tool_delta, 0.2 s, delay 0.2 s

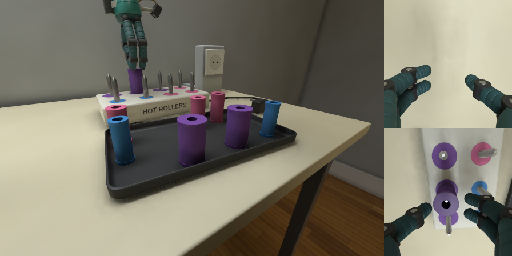R -148 18 452, 1 100 0, 54 0 -84, 43, tips 0 -31 145, 12 30 147, -12 30 147. L -421 -10 62, 2 100 1, -54 0 84, 46, tips 0 32 146, 12 -31 147, -12 -31 147. Base. Head -33 24. Camera 940, 0 41 91, 100 0 0

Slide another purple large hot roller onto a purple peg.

R498560475500500500502t500499500i500500500m500501500 L500500500500500500501t500500500i500500500m500500500 B500500500
